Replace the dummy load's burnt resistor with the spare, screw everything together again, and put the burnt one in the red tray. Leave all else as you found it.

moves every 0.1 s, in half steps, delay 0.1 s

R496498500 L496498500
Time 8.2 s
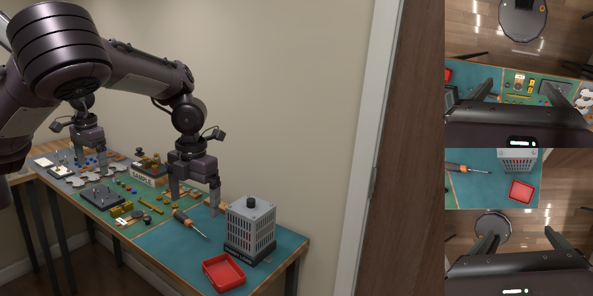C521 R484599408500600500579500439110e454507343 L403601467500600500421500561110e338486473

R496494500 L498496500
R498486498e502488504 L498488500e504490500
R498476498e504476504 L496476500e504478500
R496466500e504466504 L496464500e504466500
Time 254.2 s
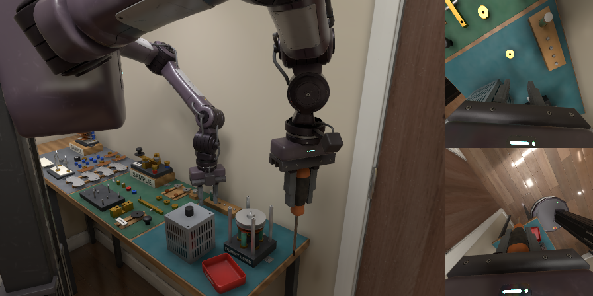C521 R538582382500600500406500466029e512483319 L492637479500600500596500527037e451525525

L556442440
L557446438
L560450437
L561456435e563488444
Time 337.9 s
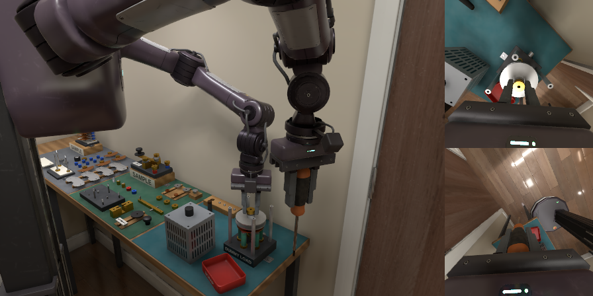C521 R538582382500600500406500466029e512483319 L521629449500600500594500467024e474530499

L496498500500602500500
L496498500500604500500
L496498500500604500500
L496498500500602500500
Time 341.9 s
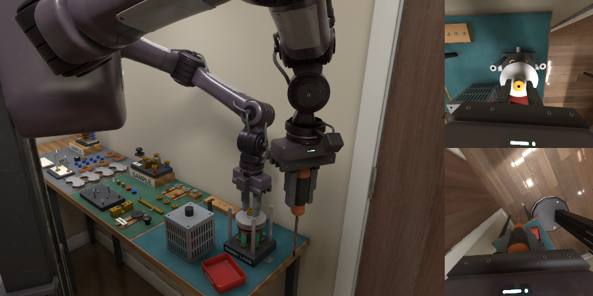C521 R538582382500600500406500466029e512483319 L521629449500600500579500438032e473532499

L496500503500398500500
L497498501500398500500
L497498501500398500500
L497498501500396500500
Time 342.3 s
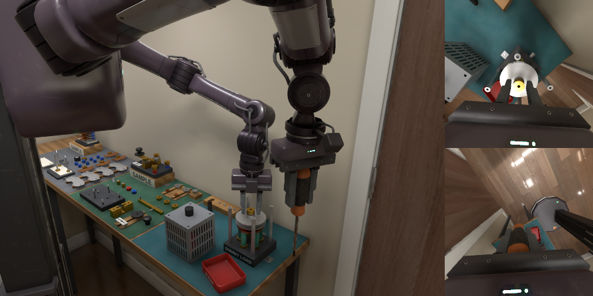C521 R538582382500600500406500466029e512483319 L521629449500600499599500513032e469538498

L496500503502396501500e493516492
L497500501500398500500e504502493
L497498501500398500500e504498497
L497498501500398500500e502500497
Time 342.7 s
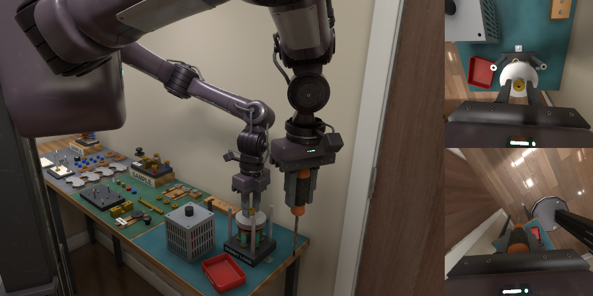C521 R538582382500600500406500466029e512483319 L521629449500600500560500580032e468540498

L497498501500420500500
L497498501500462500500
hold
hold
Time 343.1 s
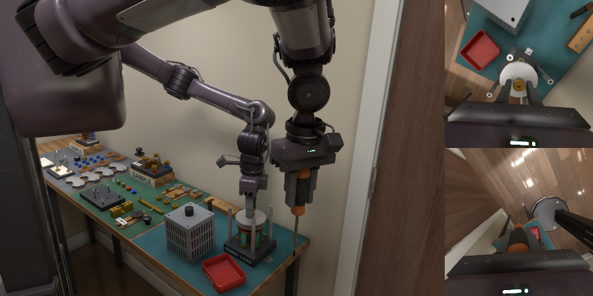C521 R538582382500600500406500466029e512483319 L521629449500600500528500596032e468541497

L497498501500500500468
hold
hold
hold
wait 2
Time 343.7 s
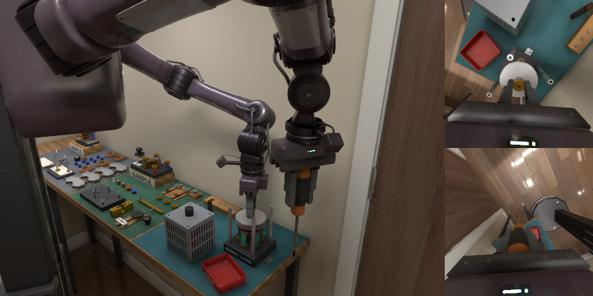C521 R538582382500600500406500466029e512483319 L521629449500600500528500596023e468541497

L496498500500508500500
L496498500500544500500
L497498501498584499500
L497498501498600499500
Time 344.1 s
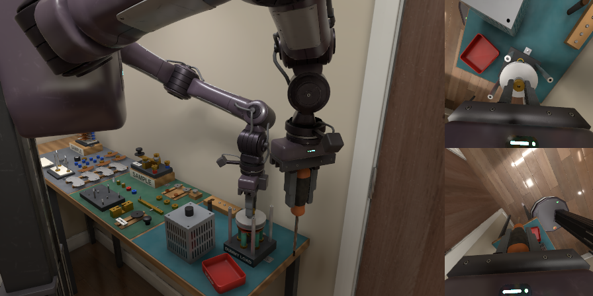C521 R538582382500600500406500466029e512483319 L521629449500600500550500587022e469539498

L497498501500602500500e517470503
L497498501500602500500
L497498501500604500500
L497498501500604500500
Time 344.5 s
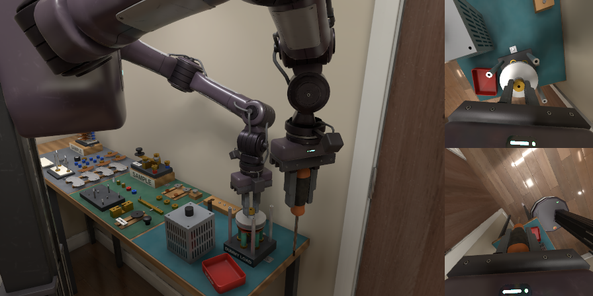C521 R538582382500600500406500466029e512483319 L521629449500600500597500526022e472533498

L497498501500602500500
L497498501500602500500
L497498501500604500500e517468494
L497498501500604500500
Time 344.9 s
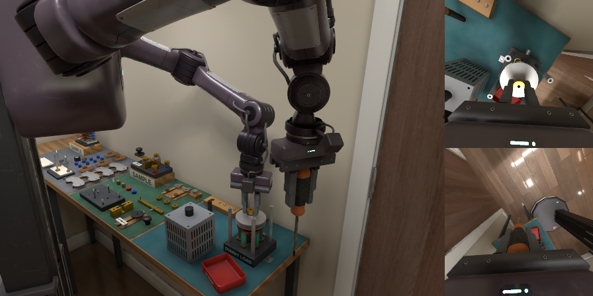C521 R538582382500600500406500466029e512483319 L521629449500600500586500449022e475527498

L497498501500602500500
L497498501500602500500
L497498501500604500500
L497498501500602500500
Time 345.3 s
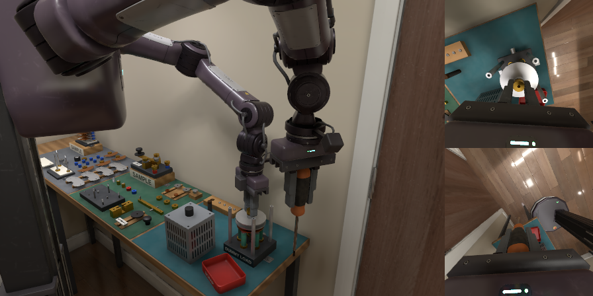C521 R538582382500600500406500466029e512483319 L521629449500600500524500403022e478521497

L497498501500602500500e520464481
L497498501500602500500
L497498501500604500500
L497498501500604500500
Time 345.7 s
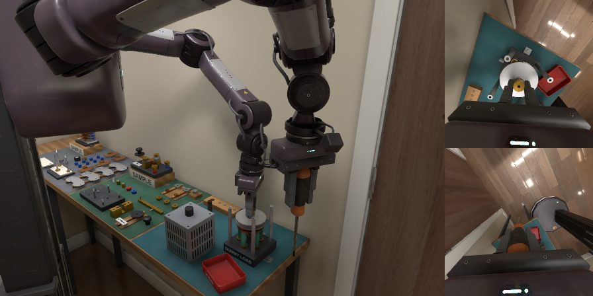C521 R538582382500600500406500466029e512483319 L521629449500600500447500415022e482513493

L497498501500602500500
L497498501500602500500e509488484
L497498501500602500500e499500497
L497498501500602500500e497504501
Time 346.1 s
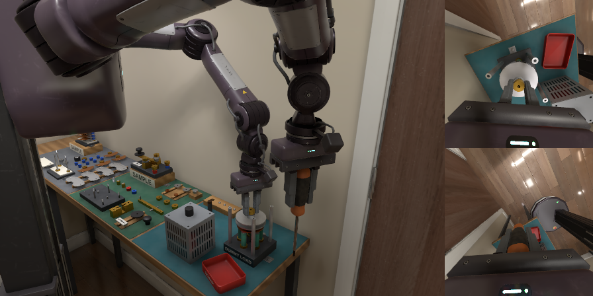C521 R538582382500600500406500466029e512483319 L521629449500600500402500478022e483510491

L497498501500602500500
L497498501500604500500
L497498501500596500510
L497498501500558500500
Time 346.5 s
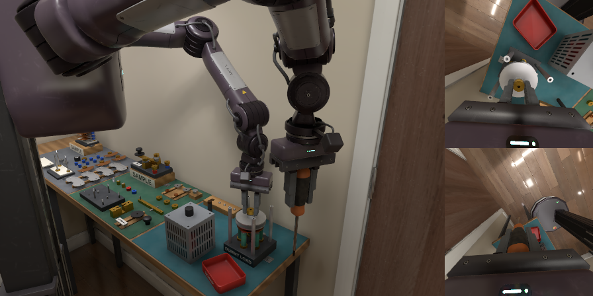C521 R538582382500600500406500466029e512483319 L521629449500600500416500554022e485505487

L497498501500520500500
hold
L496498503501492498500
L496498503501456498500
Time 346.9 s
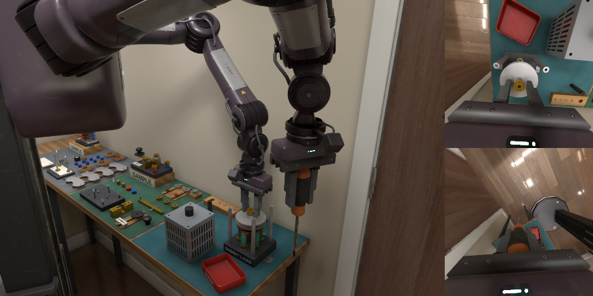C521 R538582382500600500406500466029e512483319 L521629449500600500426500567032e485505487

L496500503500416500500
L497500501500400500500
L497498501500398500500
L496498503500396500500
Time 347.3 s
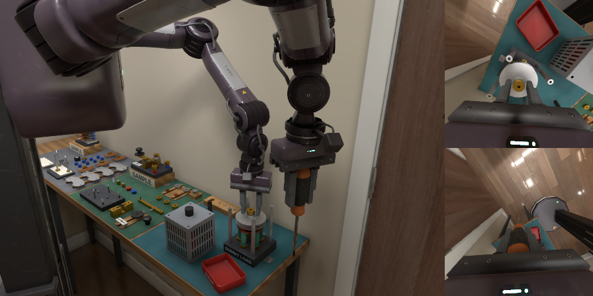C521 R538582382500600500406500466029e512483319 L521629449500600500401500511032e483511492

L496500503500396500500
L497500501498398499500
L497498501499398497500
L497498501501398498500
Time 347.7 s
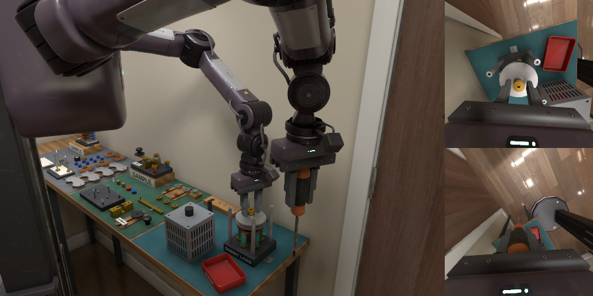C521 R538582382500600500406500466029e512483319 L521629449500600500423500436032e479519496

L497498501500398500500
L497500501500396500500
L497500501500398500500
L497498501500398500500
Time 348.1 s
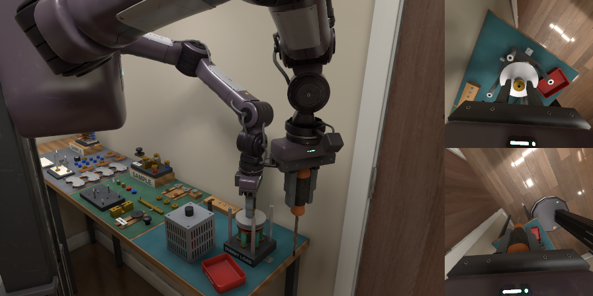C521 R538582382500600500406500466029e512483319 L521629449500600500491500400032e476526498

L496498503500398500500
L496500503500398500500
L497500501500398500500
L497498501500396500500
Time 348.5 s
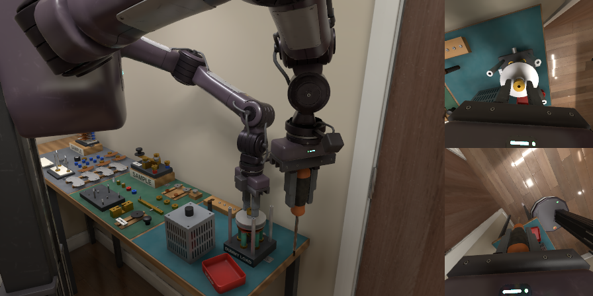C521 R538582382500600500406500466029e512483319 L521629449500600500565500424032e473533498

L497498501501396498500
L497498501501398498500
L497498501500398500500
L497500501500396500500
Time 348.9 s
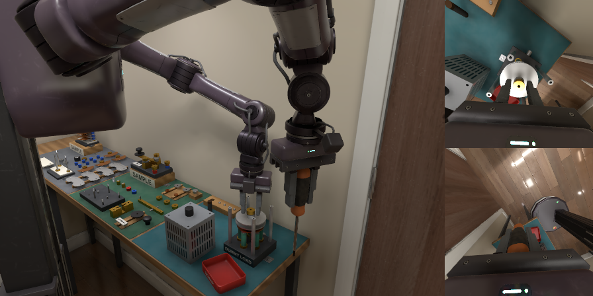C521 R538582382500600500406500466029e512483319 L521629449500600500600500493032e470538498

L496500500500398500500
L497498501500398500500e497506496
L497498501500396500500e503496499
L497498501500396500500e503496499
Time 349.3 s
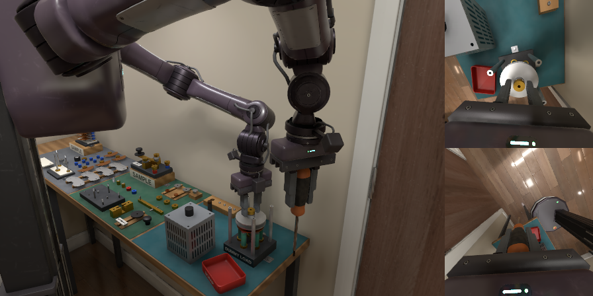C521 R538582382500600500406500466029e512483319 L521629449500600500575500566032e468541497

L496498503500406500500
L497498501501442498500
L497500501500480500500
L497498501
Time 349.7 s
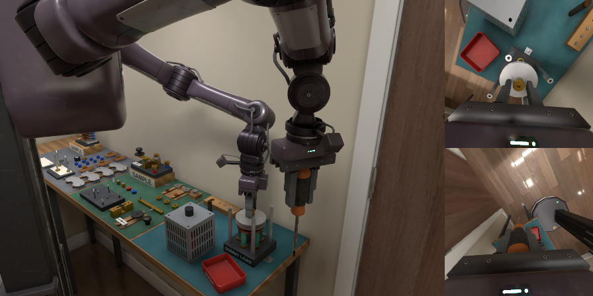C521 R538582382500600500406500466029e512483319 L521629449500600500528500596032e468542497

hold
L497498501498500499468
hold
hold
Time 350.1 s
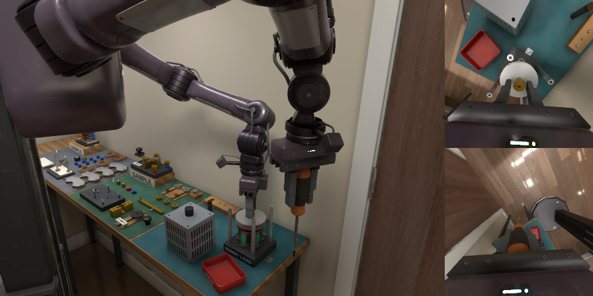C521 R538582382500600500406500466029e512483319 L521629449500600500528500596032e467542497

hold
hold
hold
L497498501501508498500
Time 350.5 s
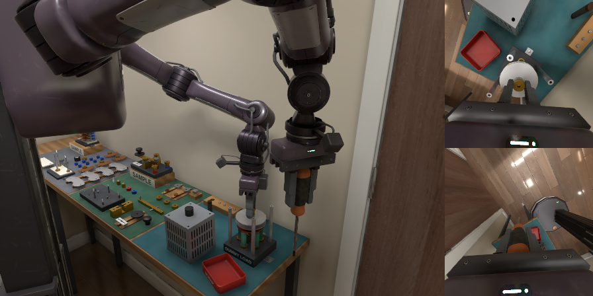C521 R538582382500600500406500466029e512483319 L521629449500600500528500596024e467542497

L497498501501544498500e512484500
L497498501500582500500
L497498501500596500500
L497498501500598500500
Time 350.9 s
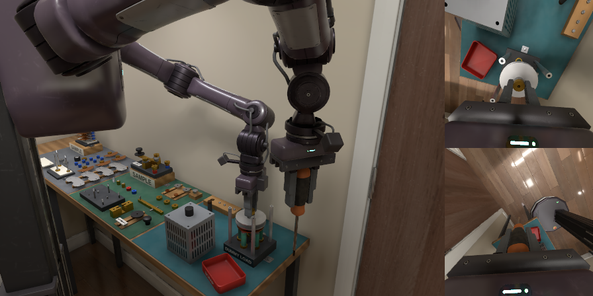C521 R538582382500600500406500466029e512483319 L521629449500600500565500576024e469538498

L497498501500600500500
L497498501500602500500
L497498501500600500500e520470497
L497498501500600500500
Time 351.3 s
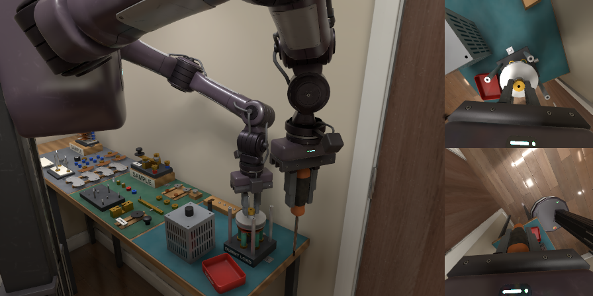C521 R538582382500600500406500466029e512483319 L521629449500600500600500509024e473533498

L497498501500600500500
L497498501501600498500
L497498501501600498500
L497498501500600500500
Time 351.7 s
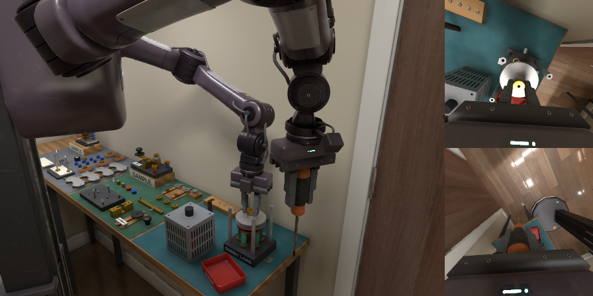C521 R538582382500600500406500466029e512483319 L521629449500600500578500437024e476527498

L497498501500600500500
L497498501500600500500e519466486
L497498501500600500500
L497498501500600500500
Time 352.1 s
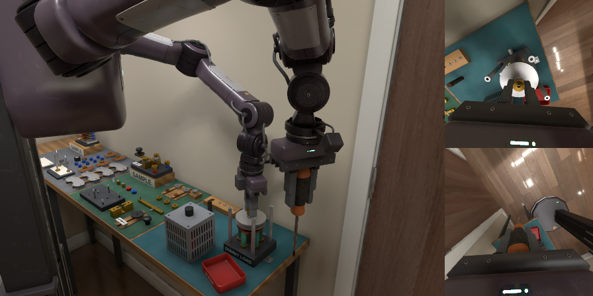C521 R538582382500600500406500466029e512483319 L521629449500600500511500401024e479520496

L497498501500600500500
L497498501500600500500
L497498501500600500500
L497498501500600500500
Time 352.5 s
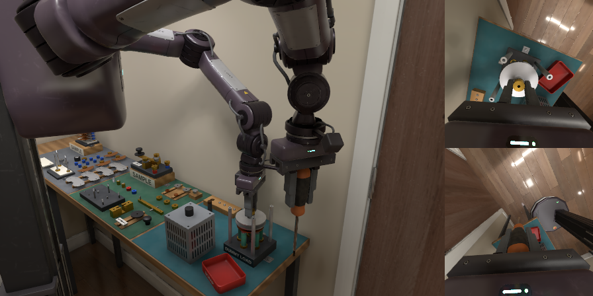C521 R538582382500600500406500466029e512483319 L521630449500600500439500421024e482514493

L497498501500602500500
L497498501500602500500e508490486
L497498501500602500500e499500497
L496498503500594500500e496506503
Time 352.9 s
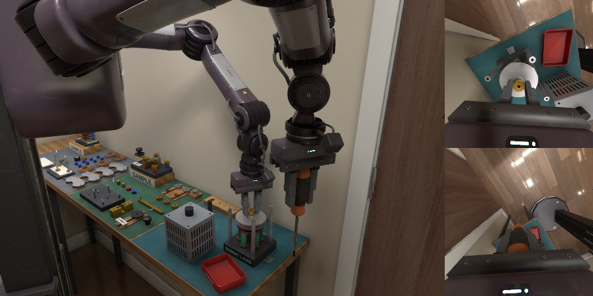C521 R538582382500600500406500466029e512483319 L521630449500600500401500486024e483510491

L496498503500558500500
hold
hold
hold
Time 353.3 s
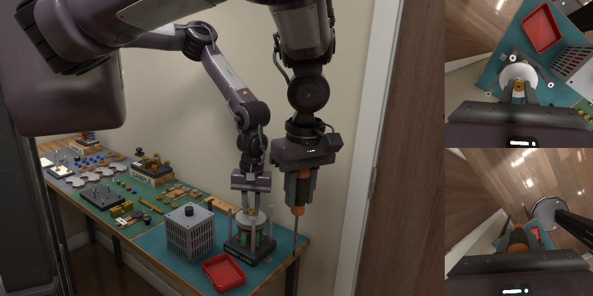C521 R538582382500600500406500466029e512483319 L521630449500600500402500520022e483511491

L498498503500530500500
L498498503500556500500
L498498503501542498500
hold
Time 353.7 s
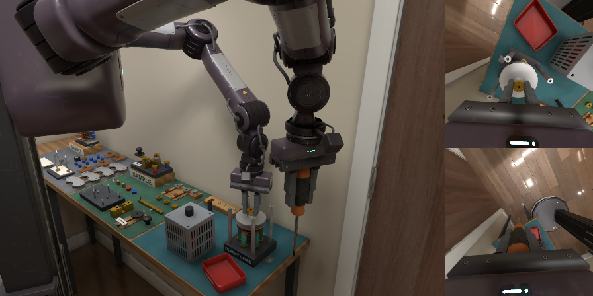C521 R538582382500600500406500466029e512483319 L521630449500600500409500542023e484508490

L497498501
hold
L497498501500504500511
hold
hold
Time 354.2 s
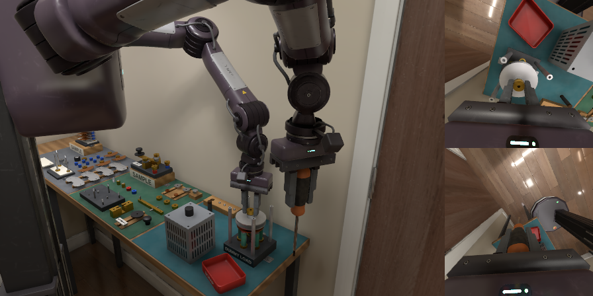C521 R538582382500600500406500466029e512483319 L521630449500600500411500545023e484508489

hold
hold
hold
L497496501498500499508
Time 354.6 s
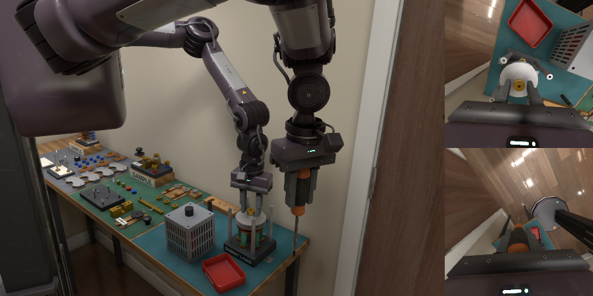C521 R538582382500600500406500466029e512483319 L521629449500600501411500546034e484508489

L497482501498494499500
L495468502500484500500
L493470501500460500500
L492478502500434500500
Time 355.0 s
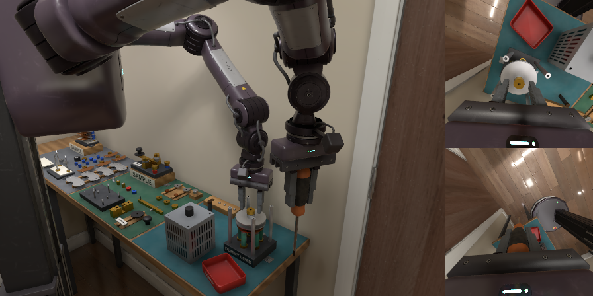C521 R538582382500600500406500466029e512483319 L521625449500600500407500537042e483506492

L485486503500416500500
L480488503500406500500
L474488502500402500500
L470490504500402500500
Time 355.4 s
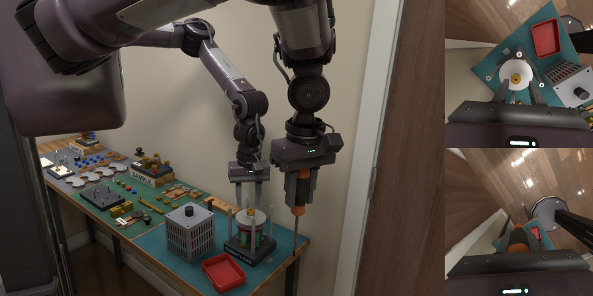C521 R538582382500600500406500466029e512483319 L518622449500600500404500472042e480511499

L464492503500402500500
L460494503500402500500
L459496504500402500500
L457498504500402500500
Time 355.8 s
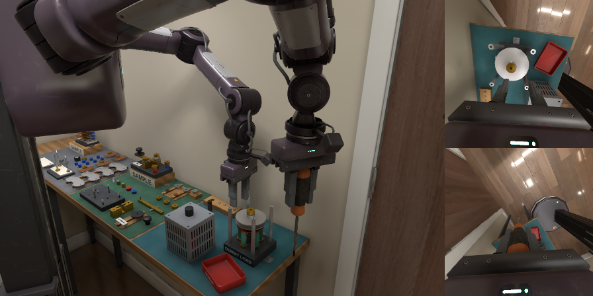C521 R538582382500600500406500466029e512483319 L510620450500600500450500413042e474517506

L454500504500402500500
L451500505500402500500e476524523
L450500504500402500500
L451500502500402500500
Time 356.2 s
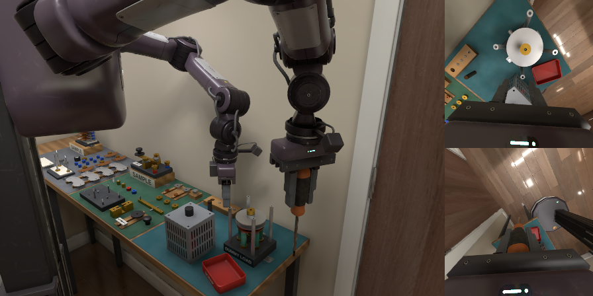C521 R538582382500600500406500466029e512483319 L500620451500600500523500403042e468523511

L451502502500402500500
L451504505500400500500
L454504504500400500500e483506514
L455504503500402500500e489498512
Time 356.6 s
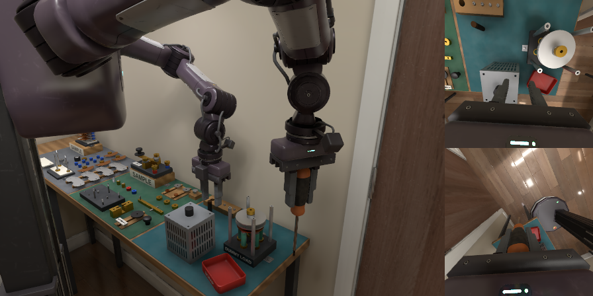C521 R538582382500600500406500466029e512483319 L490621451500600500584500446042e462528516

L458504502500402500500e480512512
L460504503500400500500e483510511
L464504503500402500500e489502508
L469504503500402500500e484510507
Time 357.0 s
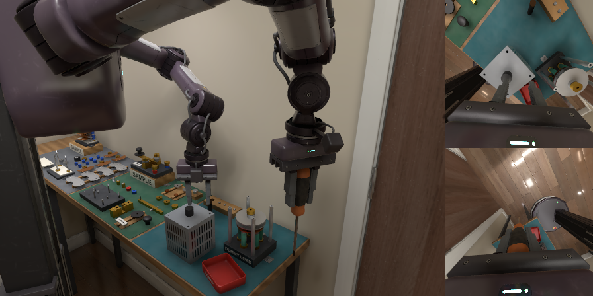C521 R538582382500600500406500466029e512483319 L481622452500600500598500519042e458529518

L473502503500402500500e483514506
L478502502500406500500e495500504
L486500501500418500500e498498503
L491500500500432500500e494506503
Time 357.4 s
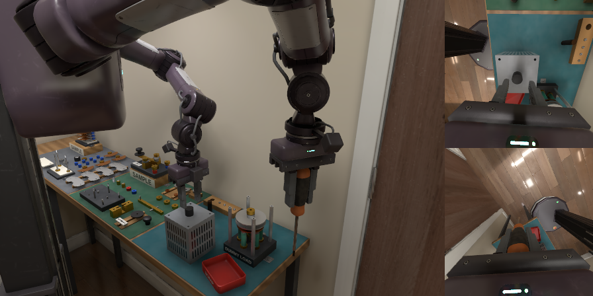C521 R538581382500600500406500466029e512483319 L476623452500600500561499579042e456530519

L493500501500450500500
L496500500500466500500
L497500501500482500500
hold
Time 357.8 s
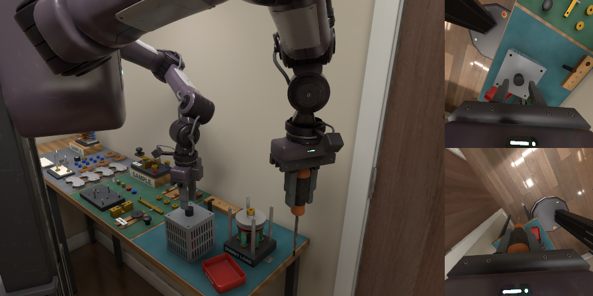C521 R538582382500600500406500466029e512483319 L476623452500600500531500595042e455532519

hold
L497518501
L497536501
L497536501
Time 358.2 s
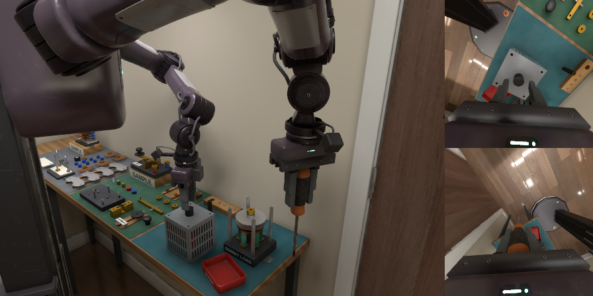C521 R538582382500600500406500466029e512483319 L476626452500600501530499595042e454534519

L497528501
L497514501
L497504501
hold
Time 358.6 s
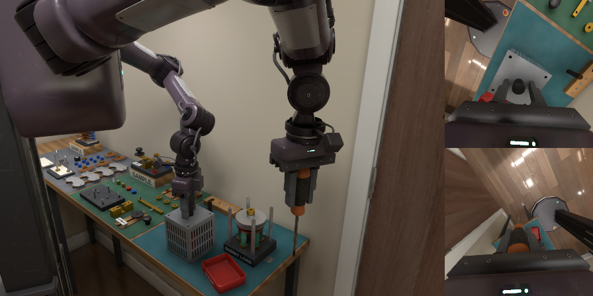C521 R538582382500600500406500466029e512483319 L476631452500600500530500595042e454536518

hold
L497498501498500499460
L497498501498500499460
L497498501500500500460
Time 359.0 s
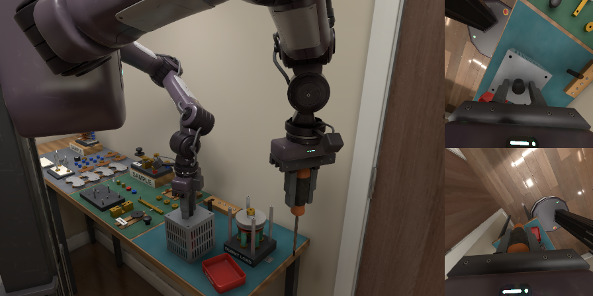C521 R538582382500600500406500466029e512483319 L476631452500600500530500595041e453535519

hold
L498500499500500500473
hold
L497496501
L499476502
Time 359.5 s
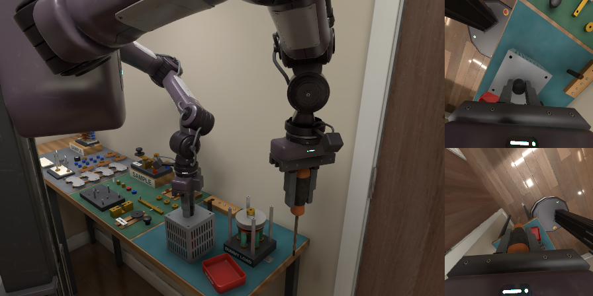C521 R538582382500600500406500466029e512483319 L475631452500600500530500595025e453535518

L500452500
L501428498e526454507
L503410499e543424505
L510402499e547406501
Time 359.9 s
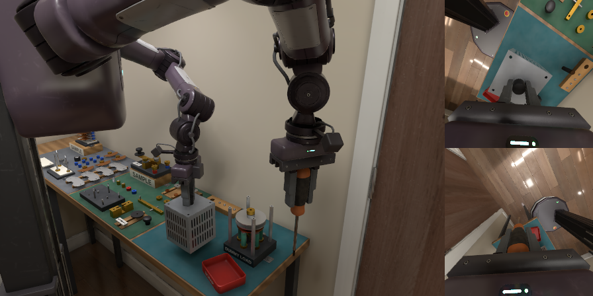C521 R538582382500600500406500466029e512483319 L476616452500600500530500595025e458526520

L514402499e543396496
L524404497e537388491
L533406498e529382484
L547414498e520382481
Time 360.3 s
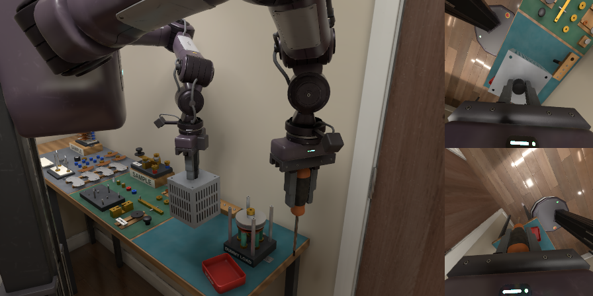C521 R538582382500600500406500466029e512483319 L482595452500600500530500595025e466501518

L559424496e512406479
L574442495e513446477
L585460495e519458465
L592482494e527466456
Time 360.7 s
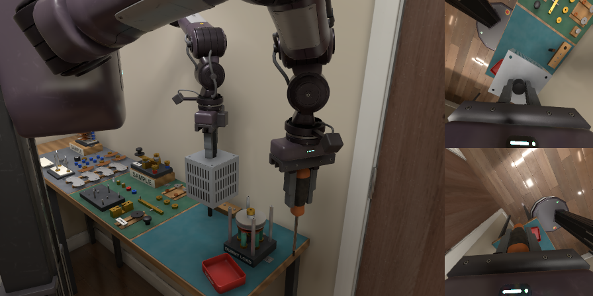C521 R538582382500600500406500466029e512483319 L498582451500600500530500595025e470485512

L594504495e532490454
L584524496e533510457
L570534498
L542536498
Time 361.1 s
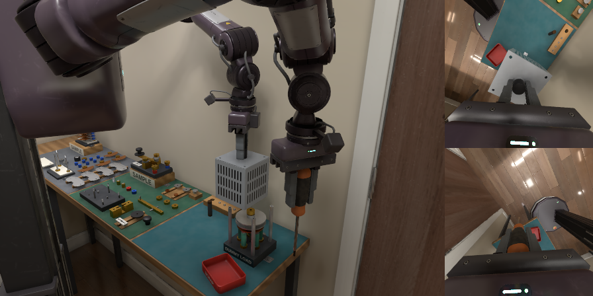C521 R538582382500600500406500466029e512483319 L518587449499600500530500595025e477486503

L518534501
L502528501
L496518503e505526498
L496510503
